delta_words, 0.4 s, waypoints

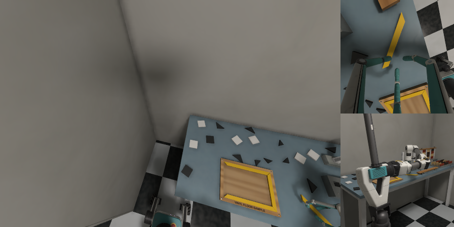R 742 815 -62, 1 100 0, -93 1 -37, 39, tips 0 -26 200, 22 13 200, -23 13 200. Base. Camera 861, -1 83 56, 100 1 0

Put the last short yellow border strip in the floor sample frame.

R right 41 down 11 near 21 ccw 9 tipleft 1 close 1i500501500m500500500 B500500500
